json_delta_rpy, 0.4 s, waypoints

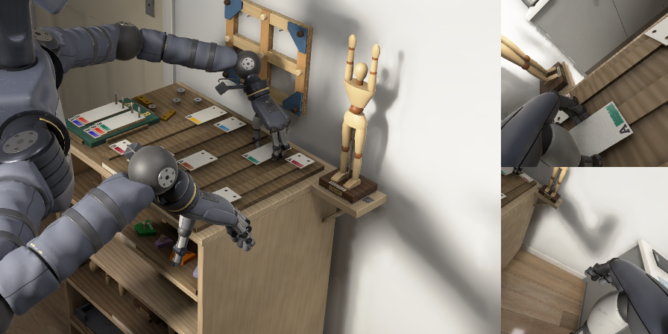R 341 -360 257, 0 0 -100, 94 34 0, 96, tips 15 -12 123, 21 106 124, 4 106 125, -13 107 122, -28 104 102. L 622 302 31, 0 0 -100, -49 87 0, 51, tips 15 -12 124, 24 -79 126, 6 -79 125, -10 -40 59, -21 -40 54. Base. Camera 126 -1453 1109, 21 82 -53, 97 -23 4

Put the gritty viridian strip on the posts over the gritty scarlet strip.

{"right": {"position": {"x": 0.0, "y": 0.0, "z": 0.1}}, "left": {"position": {"x": -11.0, "y": 8.2, "z": 43.8}, "rotation": {"roll": 0.1, "pitch": 0.0, "yaw": 0.0}, "grip": 0.38, "thumb": {"thumb_x": 0.8, "thumb_y": -12.6, "thumb_z": -0.9}, "index": {"index_x": -1.0, "index_y": 5.5, "index_z": -1.1}, "middle": {"middle_x": -0.2, "middle_y": 7.4, "middle_z": -1.4}, "ring": {"ring_x": 0.0, "ring_y": -0.8, "ring_z": -1.6}, "little": {"little_x": 0.0, "little_y": -1.0, "little_z": -2.0}}}
